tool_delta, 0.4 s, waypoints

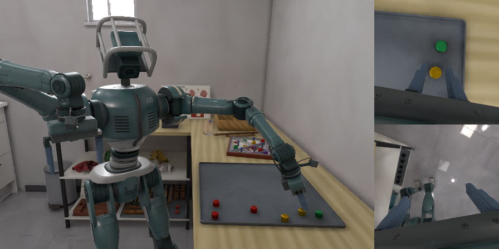R -290 291 662, 0 100 0, -82 0 -57, 110. L 431 533 870, 41 91 -9, -20 0 -98, 36. Base. Camera 583, 0 26 96, 100 -1 0

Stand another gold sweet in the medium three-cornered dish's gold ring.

R500500500 L497501504500500500497 B500500500
